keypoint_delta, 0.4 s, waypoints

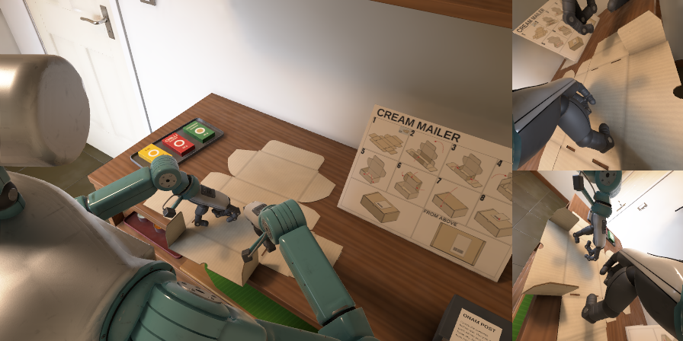R -13 748 591, 8 98 15, -46 -10 88, 30, tips 16 16 107, 16 78 108, 6 44 74. L -130 833 698, 0 100 0, -99 0 -16, 30, tips 17 -15 107, 16 -78 108, 6 -44 74. Base. Camera 847, -2 68 74, 100 3 0

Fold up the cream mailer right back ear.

R578513546497501503492501500t500499499i500500500m500500500 L533496555504501500495501499t499499500i499500500m500500500 B500500500
